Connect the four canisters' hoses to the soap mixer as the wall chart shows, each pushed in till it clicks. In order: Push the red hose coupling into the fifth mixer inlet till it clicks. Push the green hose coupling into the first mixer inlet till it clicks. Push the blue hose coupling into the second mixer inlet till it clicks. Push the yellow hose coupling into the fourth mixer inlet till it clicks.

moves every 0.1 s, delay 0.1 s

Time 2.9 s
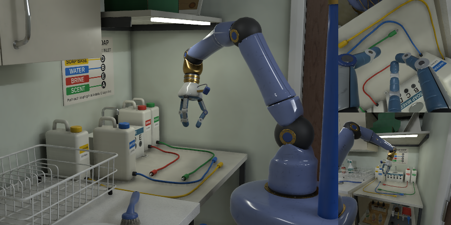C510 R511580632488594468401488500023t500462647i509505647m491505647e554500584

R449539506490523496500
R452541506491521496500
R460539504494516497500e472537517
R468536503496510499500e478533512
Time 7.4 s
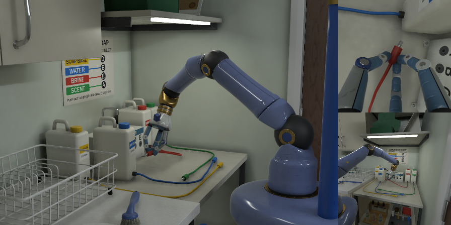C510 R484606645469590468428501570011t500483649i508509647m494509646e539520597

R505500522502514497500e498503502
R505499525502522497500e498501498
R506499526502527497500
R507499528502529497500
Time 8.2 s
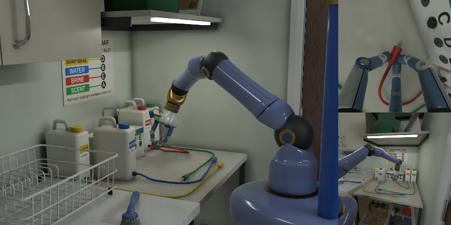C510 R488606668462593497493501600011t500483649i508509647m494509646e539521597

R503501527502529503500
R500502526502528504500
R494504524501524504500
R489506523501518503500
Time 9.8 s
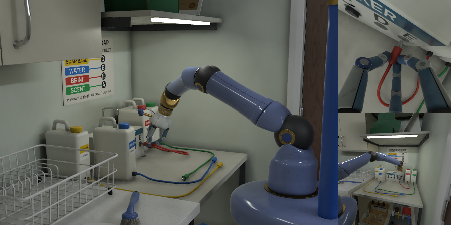C510 R479609687461590518543500591011t500483649i508509647m494509646e534533602

R493500504
R494500503
R494499503
R493499503
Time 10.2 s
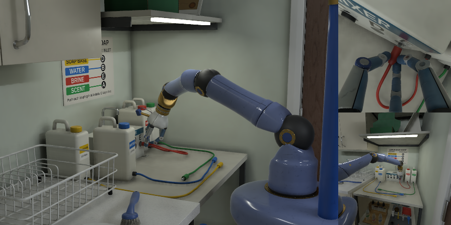C510 R477609688461590518542500591010t500483649i507509647m494509646e534536604

R494500503
R495499504
R494499504
R494499505
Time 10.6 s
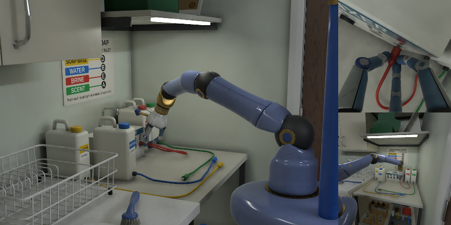C510 R476609689462591518542500591010t500483649i506509647m493509646e534538605

R493499505
R492499505
R492500505
R492500505
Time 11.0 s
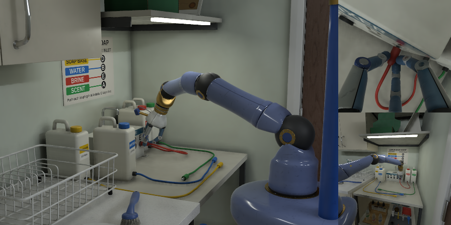C510 R476609689462591517542500591010t500482649i505508646m492508646e535539606

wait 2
R495499503
hold
Rt500507497i500495499m503495499
R497499502t500504498i500497499m502497499
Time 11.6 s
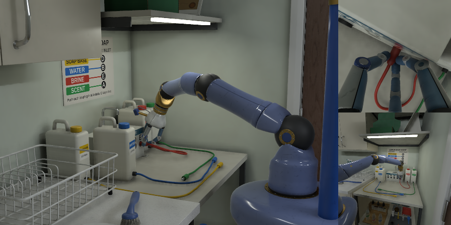C510 R475609690461591517542500591011t500481649i505508646m492508647e534540607

R500499501
R502500499i500498500m504497498
R502500499t500507498
hold
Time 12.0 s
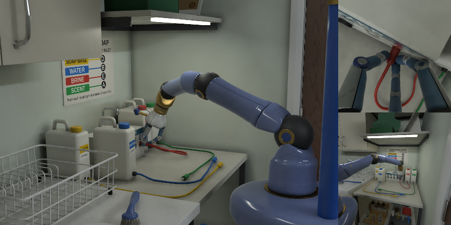C510 R475609690461590518542500591012t500480650i506508647m492509647e534538605

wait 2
Rt500497499i503496499m500495499
Ri504496499m501493498
Rt500497499m502493498
Rt500497499i504496500m502493498
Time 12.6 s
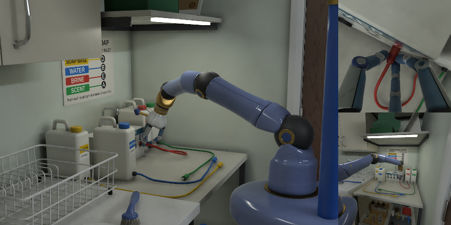C510 R476609690461590519543500590014t500477649i509506646m492506647e534538605

Rt500497499m502493498
Rt500497499i500496500
Rt500496499i498497500m501495498
hold
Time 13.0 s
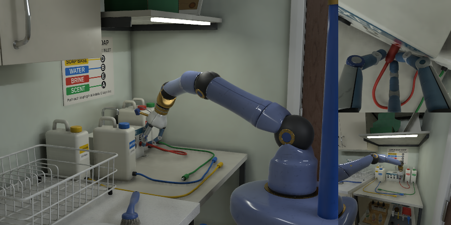C510 R476609690461590519543500590016t500473648i511504647m492503646e534538605

hold
hold
hold
R502491498
R505482497e500490494
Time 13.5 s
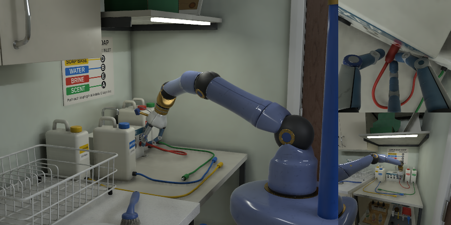C510 R476607690461590519543500591016t500470648i510503647m492502646e535537605

R510478491t500492501i499502500m500504501
R514478484500498500500t500493500
R518485474500493498500m499505502
R519493465499486495500t500496499
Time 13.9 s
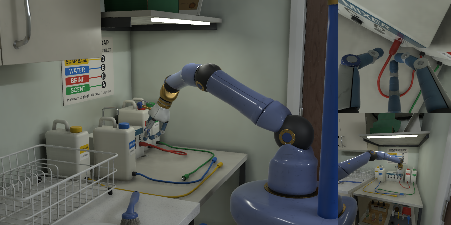C510 R481599685460590518540499592020t500464648i508504647m492505646e535525598

R518498462499478494500t500498499
R519500463499473494500
R519500464498471494500
R518500464498469494500m500499500
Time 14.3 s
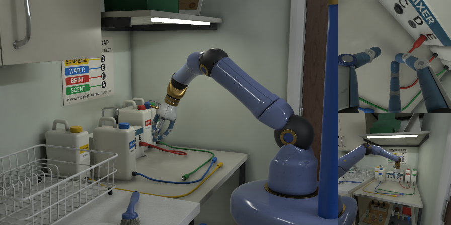C510 R490599667464593503503498600023t500462647i508505647m492506647e540515592

R517500464498469496500e507488493
R518500463497469498500
R518500463497469499500
R518500464497469500500
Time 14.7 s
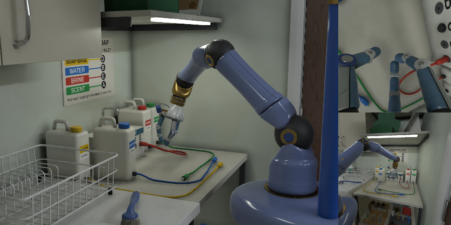C510 R497598652468594488463500593022t500462647i508505647m492505647e544509588

R518502464496469501500
R518504464495470502500
R517508465495471503500
R516512467495472504500
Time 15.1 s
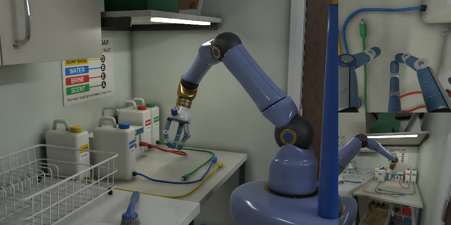C510 R505600636475592471427502568022t500462647i508505647m492505647e549505587

R514518471496477504500
R512522477497484503500
R509520484498491501500e495504501
R505516490499496500500
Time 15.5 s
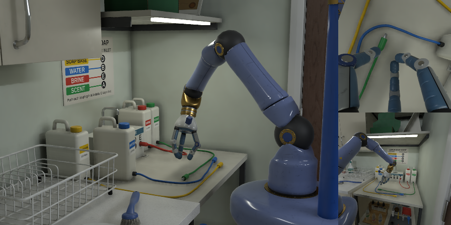C510 R512609624481589459409500542022t500462647i508505647m492505647e549505588

R502509495
hold
hold
hold
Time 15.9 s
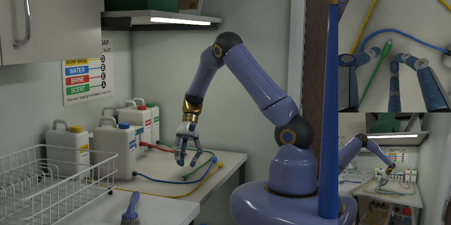C510 R512611622481589459409500541022t500462647i508505647m492505647e548505588

R500507500
R500515499
R499519499
R499520499
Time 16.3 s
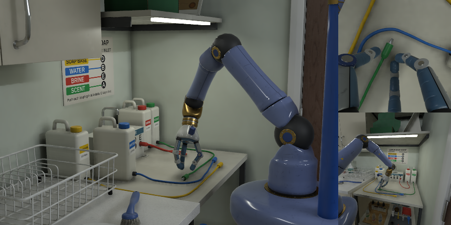C510 R512616622481589459409500541022t500462647i508505647m492505647e546508589

R500517500
R500512500
R500506500
hold
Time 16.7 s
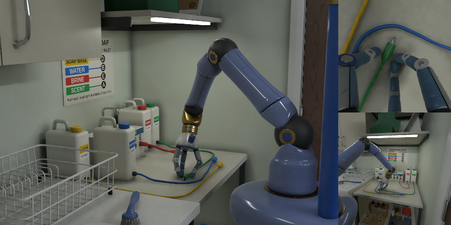C510 R512622622481589459409500541021t500462647i508505647m493504646e545510591

Rm497501501
Rm496502501
Rt500511500i497498499m498501501
Rt500516502m501499499
Rt500516502m504497499
Rt500518499i498499499m506496498
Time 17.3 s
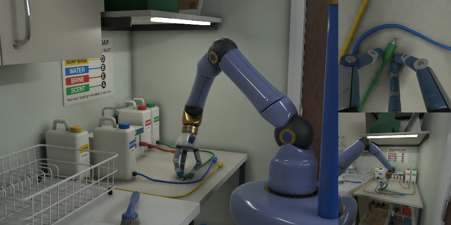C510 R512622622481589459409500542013t500473648i507504647m493504646e545510591

Rt500520497i497499498m504498499
Rt500523494i495497496
Rt500525491i493494494m503494496
Rt500529486i491489492m504489494
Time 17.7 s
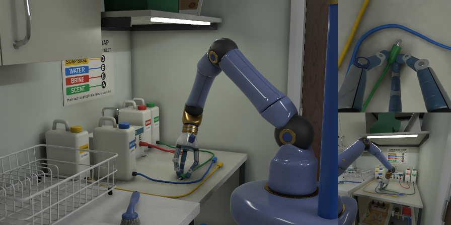C510 R512621622482589459409500542011t500481650i508509647m494509647e545510591

Rt500532480i489483489m504483492
Rt500532479i488478487m505479490
Rt500532479i489476487m509477488
hold
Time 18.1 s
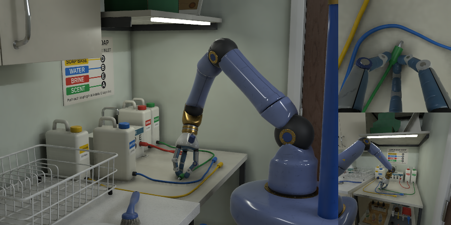C510 R512622622482589459409500542011t500484649i507510647m493510646e545510591

hold
R498489500500501500500
R497477501499504500500
R494465503495513499500
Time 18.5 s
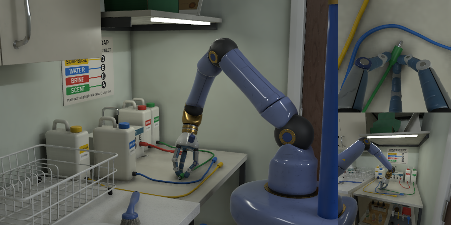C510 R511618622481589459410500543011t500484649i507510647m494509646e546508590

R490461506492521497500
R489467506493519497500
R489477504495513498500
R494488503497507499500
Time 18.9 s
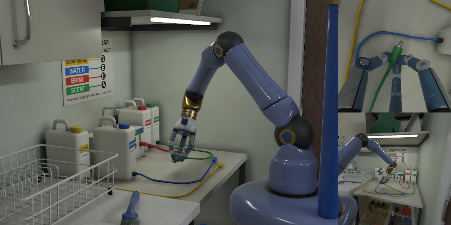C510 R507603624473586457425509565011t500484649i507510647m494509646e549504588

hold
hold
hold
R492498504499504500500
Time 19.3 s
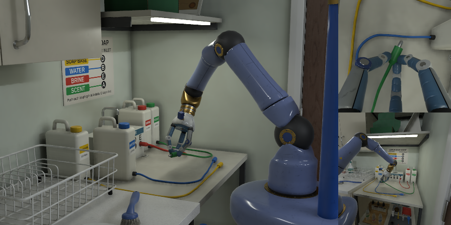C510 R506602625472586457426510567011t500484649i507510647m494509646e549505588

R485496509498509498500e491507501
R482497512496518496500
R480497512495526496500
R479497513494530496500
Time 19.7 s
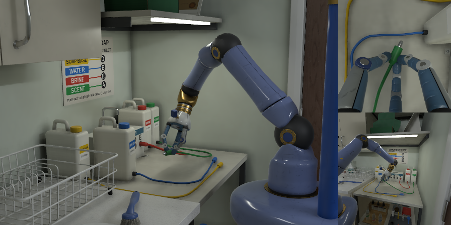C510 R498601630466585460446517582011t500484649i507510647m494510646e546507588

R478498513492531496500
R478499513491532496500
R479499513490532497500
R478500513489532498500
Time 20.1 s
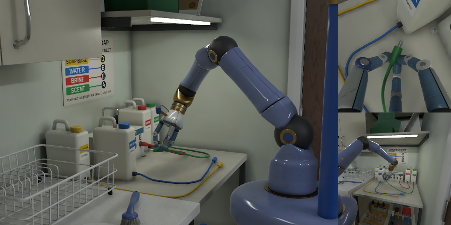C510 R490600635456583467484529594011t500484649i507510647m494510646e544509589

R477502512489531499500
R476504511488530499500
R475507509488527499500e488511500
R470513508492518500500
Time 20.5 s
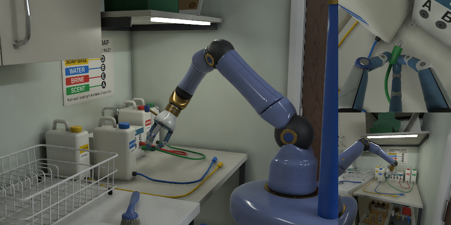C510 R479601640445579475527546585011t500484649i507510647m494510646e540513589

R466518506497509501500
R472518503
R482514500
R491507499
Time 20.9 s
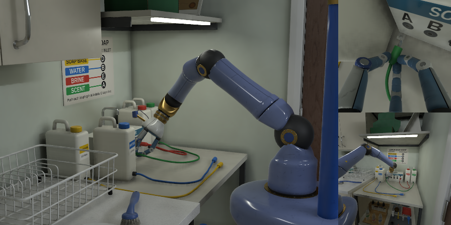C510 R467608642442578477537550578011t500484649i507510647m494510646e534521592

hold
hold
hold
hold
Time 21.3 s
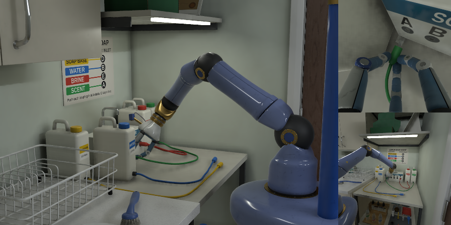C510 R465609642441578478537550578011t500484649i507510647m494510646e534521592

hold
R496500502500501499500
R492500503
R490501504500501499500
R490500505
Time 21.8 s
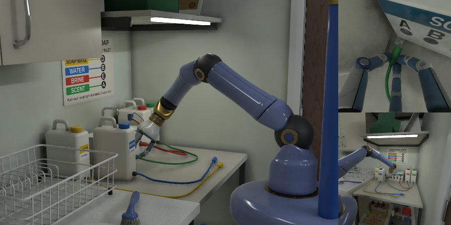C510 R462610643442579478538550578011t500484649i507510647m494510646e533524592

R491500504500501500500
R492500504
R493499503
R494500503
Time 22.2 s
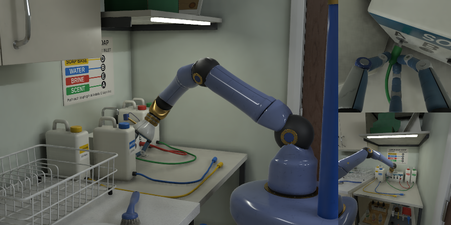C510 R459610645442579478539550578011t500484649i507510647m494510646e531527593

R494499503
R494500503
R495500503
R495500504
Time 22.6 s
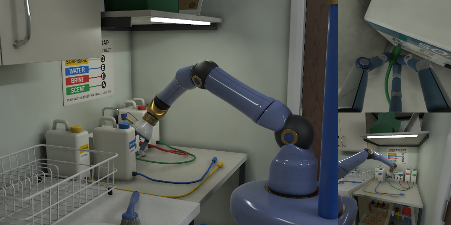C510 R458610645442579478539550578011t500484649i507510647m493510646e531528594

R495501505
R494501505
R493500505
R493500505
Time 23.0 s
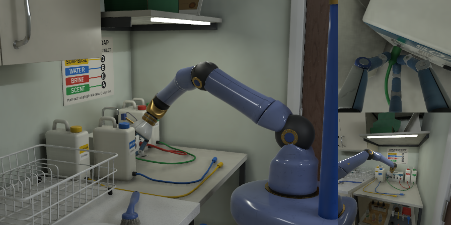C510 R457610646443579478538550578010t500484649i506509646m493509646e531529595

R493501505
R494501504
hold
hold
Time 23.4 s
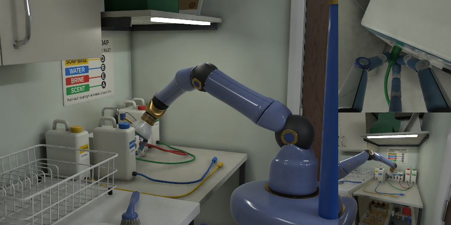C510 R456610646443579478538550578010t500483649i506509646m493509646e531530596

R498500503t500503499i499496500m501496500
R501500501
R502500501i499496499
R502501500t500506498
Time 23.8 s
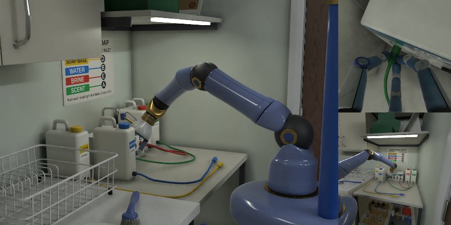C510 R457610647442578478539550578012t500480650i507508647m493509647e531529595

R502500500i498497498m501497499
hold
R501500500
hold
Rt500497499i501495499m498495499
hold
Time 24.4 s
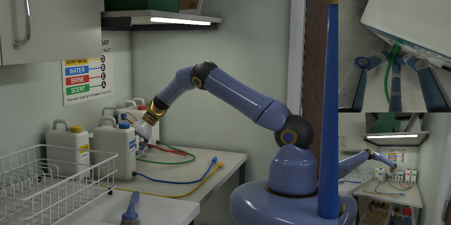C510 R457610646442579479539550578012t500480650i508508647m493509647e531528595

Rt500497499i500494498m499495499
Rt500497499i500494498m499495499
Rt500497499m499495500
Rt500497499
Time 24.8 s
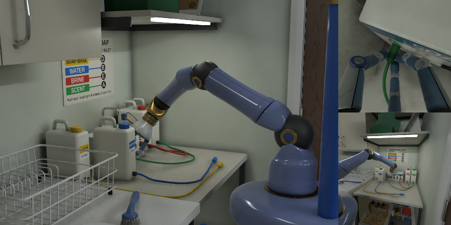C510 R457610647442579479539550577014t500475649i509505646m491504646e531528595

Rt500496499m500497501
hold
hold
hold
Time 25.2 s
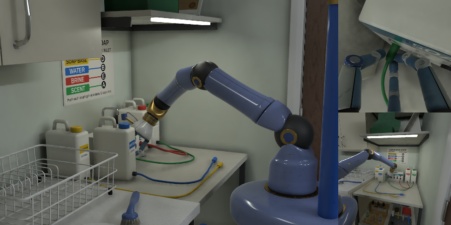C510 R457610647442579479539550578016t500471648i509504646m491503647e531528595

hold
R503492502
R509484507
R519479512t500491501i499503501m500504500
R528478516500501499500t500493501m500505500e510488502
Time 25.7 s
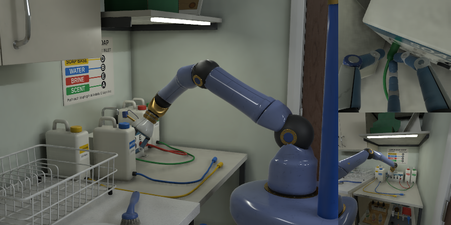C510 R461604649442579479539550578017t500469648i509501645m491502647e534525596

R538484514499507495500t500494500m500504500
R544491510499512490500t500496498m500500499
R550496509500518486500t500498498
R551498508501523483500t500499499
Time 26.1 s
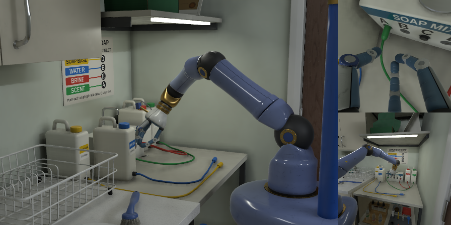C510 R477600655447584486553546571022t500462647i508505647m491505647e538517591

R551498507502526483500
R550498507503526484500
R551499508504527485500e495490473
R551499508505528486500
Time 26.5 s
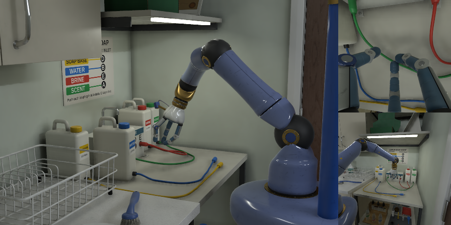C510 R500599659466594505584528546022t500462647i508505647m491505646e538509580

R550499507507528487500
R550500507508528487500
R550501507510528489500
R548503508511527490500
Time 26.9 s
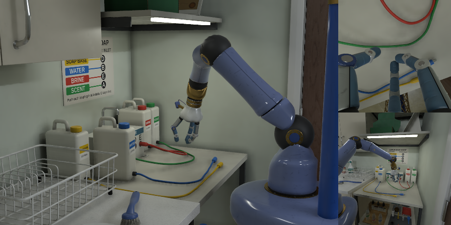C510 R525599663491596527600508504022t500462647i508505647m491505646e535508571

R546508507511525491500e479517483
R540513506511522493500e478521488
R533519506509516495500
R528523505507511496500
